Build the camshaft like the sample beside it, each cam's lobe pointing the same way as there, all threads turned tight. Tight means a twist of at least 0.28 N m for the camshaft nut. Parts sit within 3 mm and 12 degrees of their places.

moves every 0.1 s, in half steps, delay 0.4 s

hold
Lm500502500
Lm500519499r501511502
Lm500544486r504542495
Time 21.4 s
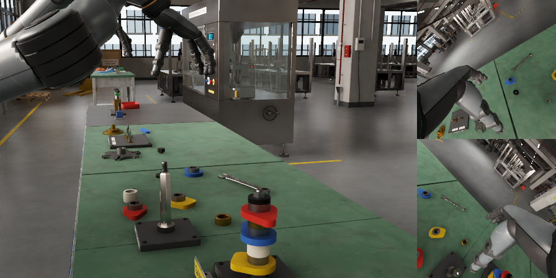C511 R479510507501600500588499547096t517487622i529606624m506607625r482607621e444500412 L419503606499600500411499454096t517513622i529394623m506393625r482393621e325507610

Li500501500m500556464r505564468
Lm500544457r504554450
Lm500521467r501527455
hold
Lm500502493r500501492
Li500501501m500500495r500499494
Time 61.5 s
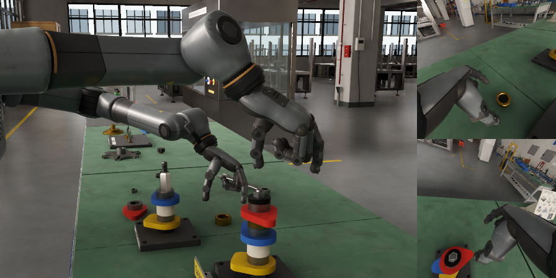C511 R526543424506597525593504463047t517502623i527590625m506543575r487540567e419504377 L505592520490589455400492506053t516501624i528407625m506456574r487460566e407538589

L496526473t500490500i499511500
L498526482t500491500i499512500
L497522490t500492500i499512500
L499516496t500493500i499512500
L500508498t500492500i500503500
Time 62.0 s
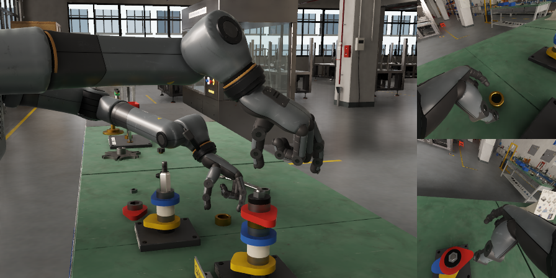C511 R526543424506597526593504463047t517502623i527590625m506543575r487540567e419504377 L504596514490589456400492506039t517492624i527418625m506456574r487460566e408540587

Lt500495500i500499500
Lt501492498i499510497m500500499r500500499
Lt501484496i498522493m500500497r500500497
Lt502477494i497530489
Li498527490m500500497r500500497
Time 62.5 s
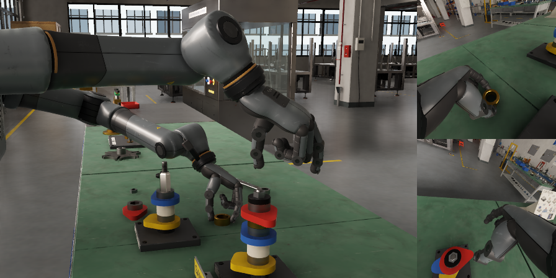C511 R526543424506597525593504463047t517502623i527590625m506543575r487540567e419504377 L504601512491589455400492506023t517483624i525431626m506456574r487460566e409543585

Lt504473493i498527489m500500497r500500497
Li498526490m500500497
Lm500500497r500500497
hold
Lt506474493i498527489m500500497r500500497
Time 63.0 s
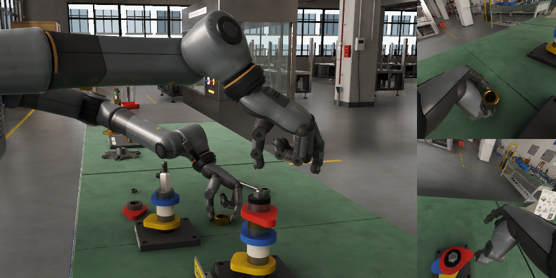C511 R526543424506597526593504463047t517502623i527590625m506543575r487540567e419504377 L504601511490589455400492506020t515481623i525434625m506456571r487460563e409543585

L498494500
L498484500
L496468497m500500497r500499499
L491454495
L479440493
L469426492t507474493m500499499r500499499
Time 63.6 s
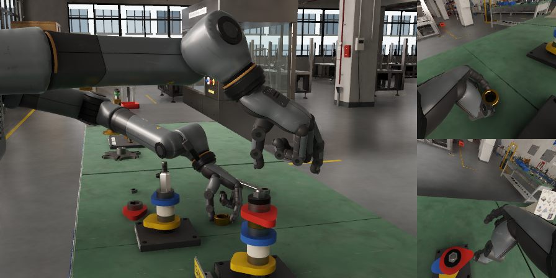C511 R526543424506597525593504463047t517502623i527590625m506543575r487540567e419504377 L503600511490589456400492506020t514481623i525433625m506456566r487460558e409542585

L455414488500502502500e486460530
L442406484e484456532
L432400481497500504500e479454534
L428402480e478456531
L432412483e480456526
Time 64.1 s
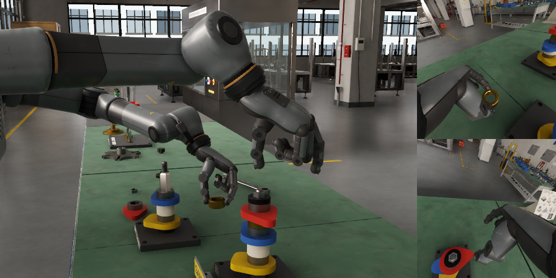C511 R526543424506597526593504463047t517502623i527590625m506543575r487540567e419504377 L498585510491589455400493506020t515481623i525433625m506455563r487458557e406535591

L439424486499502504500e481464522
L449440489e486472514
L463452493497502504500e491478509
R500500500 L480474495
L492492499
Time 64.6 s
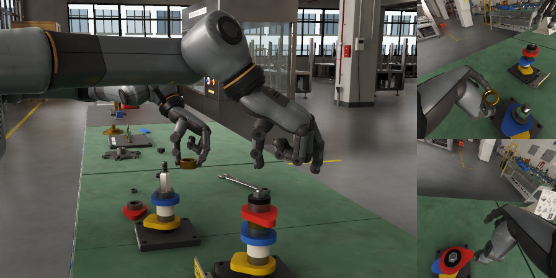C511 R526543424506597526593504463047t517502623i527590625m506543575r487540567e419504377 L482562506490588455401492506020t516481623i525433625m506455563r487458557e402526598

L500498500
hold
hold
hold
hold
